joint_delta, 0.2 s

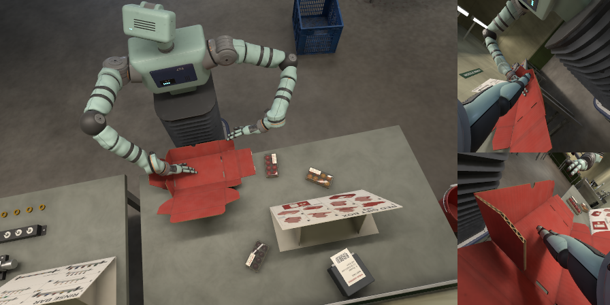R joints 110 38 -136 100 -24 14 102, 441 -98 803, 0 -19 -98, 0 98 -19, 28, tips 46 87 63, 23 121 80, 4 134 79. L joints 8 71 -15 114 138 -71 -56, 347 255 863, 2 -31 -95, -4 95 -32, 25, tips 47 -87 62, 23 -121 81, 3 -128 86. Torso joints 234. Base. Camera 1011 179 2096, -44 -1 -90, 17 98 -9

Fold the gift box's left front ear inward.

R503485490494502500509497t500500500i500499502m499495506 L331493580538498548417499t501500500i500500500m500500500 B500500500
